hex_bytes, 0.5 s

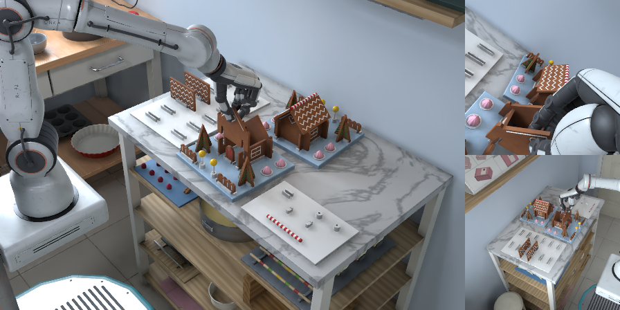R 11 853 1310, 1 100 1, 78 -1 62, 2, tips 21 54 177, 34 77 178, 8 78 178, -14 60 80, -31 60 72. Base. Camera 1031, 1 61 79, 100 -1 0

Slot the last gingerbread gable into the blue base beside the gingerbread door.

80180C8A17E87F581BFFF800800800800800800800800800800800800800800800800800800
